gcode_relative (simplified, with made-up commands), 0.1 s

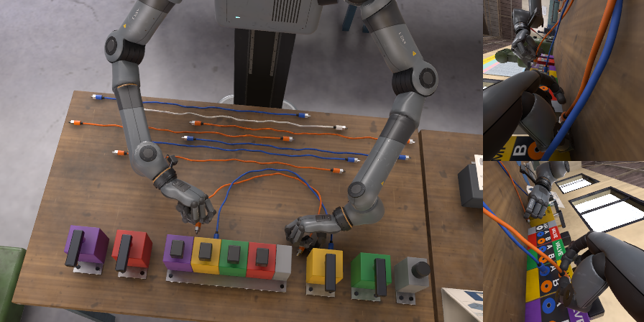R 648 -122 87, 68 27 -68, 15 86 49, 2, tips 16 32 107, 25 56 109, 6 45 63, -14 44 56. L 660 151 7, 63 -29 -72, 19 96 -22, 17, tips 16 -22 108, 26 -68 109, 6 -44 75, -13 -40 67. Base. Camera 992 -3 1234, -43 -2 -90, -10 99 2

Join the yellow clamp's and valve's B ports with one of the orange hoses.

T1 G91 G1 X0.0 Y0.0 Z0.0 A0.0 B0.0 C0.0 S0.3
T2 G91 G1 X-0.3 Y0.4 Z-0.5 A0.0 B0.0 C0.0 S12.1
T2 M100 (thumb) -0.4 -3.1 -0.5
T2 M100 (index) -0.5 1.5 0.0
